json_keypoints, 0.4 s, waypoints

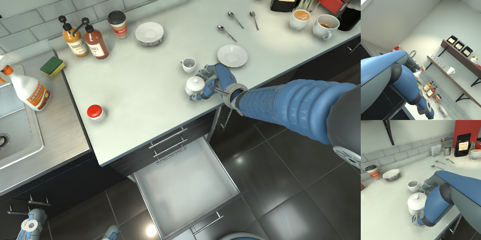R 889 -329 947, 56 32 -77, 51 -86 0, 80, tips 27 20 198, 42 126 200, 11 126 200, -19 64 107. L 683 273 1152, 64 -76 -9, -75 -61 -24, 154, tips 26 17 196, 37 -167 198, 7 -168 200, -22 -169 194. Camera 517 62 1714, 35 -27 -90, -64 -77 -2
{"right": {"points": [822.1, -367.7, 1039.0, 863.5, -285.7, 946.9, 914.2, -372.1, 947.2], "thumb": [26.8, 20.1, 198.1], "index": [41.6, 126.0, 199.7], "middle": [10.7, 126.3, 199.7], "ring": [-18.6, 64.4, 107.0]}, "left": {"points": [605.4, 364.4, 1162.9, 617.4, 220.1, 1131.6, 748.2, 326.3, 1173.4], "thumb": [26.4, 17.3, 196.4], "index": [37.1, -167.1, 198.5], "middle": [7.0, -167.7, 199.6], "ring": [-22.1, -168.6, 193.6]}}

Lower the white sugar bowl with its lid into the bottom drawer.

{"right": {"points": [821.6, -368.0, 1038.4, 867.5, -293.7, 946.4, 909.1, -364.6, 946.7], "thumb": [27.9, 41.0, 196.2], "index": [40.6, 116.8, 198.8], "middle": [10.7, 117.1, 197.9], "ring": [-18.6, 64.4, 102.0]}, "left": {"points": [605.3, 364.5, 1162.8, 617.4, 220.3, 1131.5, 748.1, 326.5, 1173.5]}}
